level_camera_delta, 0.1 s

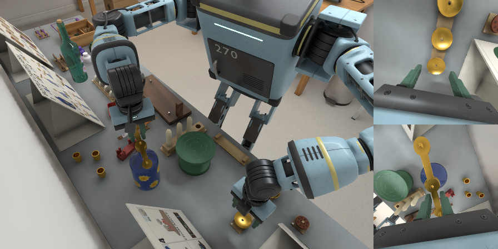R -135 568 463, 1 100 1, -93 1 -38, 22. L 189 710 289, 1 100 1, 62 0 -78, 68. Base. Camera 776, 2 74 67, 100 -2 0

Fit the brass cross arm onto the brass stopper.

R500500500500500500520 L500500500 B500500500
